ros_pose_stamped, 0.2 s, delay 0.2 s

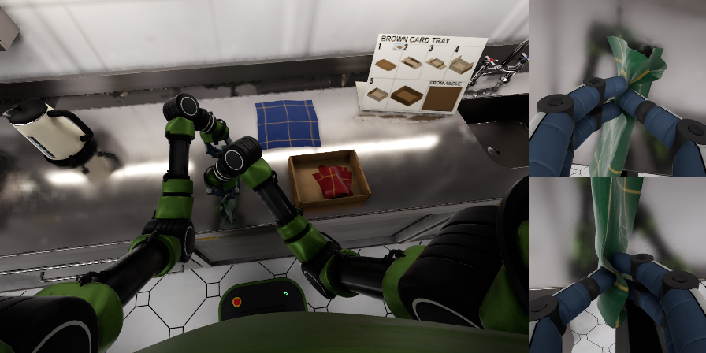R 435 66 117, 3 0 -100, 0 -100 0, 0, tips 0 -9 144, 12 2 147, -12 2 145. L 603 77 112, 0 1 -100, 5 -100 -1, 0, tips 0 9 144, 12 -1 146, -12 -2 146. Base. Camera 99 -9 820, 48 -7 -88, -15 -99 0
right_pose: {position: {x: 0.4352, y: 0.0659, z: 0.1172}, orientation: {x: 1.000, y: 0.001, z: 0.017, w: 0.000}}
right_gripper: {position: 0.0000}
right_thumb: {thumb_x: 0.0000, thumb_y: -0.0095, thumb_z: 0.1442}
right_index: {index_x: 0.0115, index_y: 0.0024, index_z: 0.1471}
right_middle: {middle_x: -0.0115, middle_y: 0.0019, middle_z: 0.1450}
left_pose: {position: {x: 0.6030, y: 0.0773, z: 0.1125}, orientation: {x: -1.000, y: -0.024, z: 0.001, w: 0.006}}
left_gripper: {position: 0.0000}
left_thumb: {thumb_x: 0.0000, thumb_y: 0.0092, thumb_z: 0.1444}
left_index: {index_x: 0.0115, index_y: -0.0012, index_z: 0.1463}
left_middle: {middle_x: -0.0115, middle_y: -0.0023, middle_z: 0.1458}
base: {forward: 0.0000, left: 0.0000, turn_left: 0.000}

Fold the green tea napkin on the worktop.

right_pose: {position: {x: 0.4346, y: 0.0663, z: 0.1608}, orientation: {x: 1.000, y: 0.001, z: 0.017, w: 0.000}}
right_thumb: {thumb_x: 0.0000, thumb_y: 0.0187, thumb_z: 0.1268}
right_index: {index_x: 0.0115, index_y: -0.0222, index_z: 0.1324}
right_middle: {middle_x: -0.0115, middle_y: -0.0177, middle_z: 0.1332}
left_pose: {position: {x: 0.6033, y: 0.0772, z: 0.1562}, orientation: {x: -1.000, y: -0.025, z: 0.001, w: 0.006}}
left_thumb: {thumb_x: 0.0000, thumb_y: -0.0187, thumb_z: 0.1267}
left_index: {index_x: 0.0115, index_y: 0.0218, index_z: 0.1322}
left_middle: {middle_x: -0.0115, middle_y: 0.0195, middle_z: 0.1332}
base: {forward: -0.0001, left: 0.0000, turn_left: 0.000}
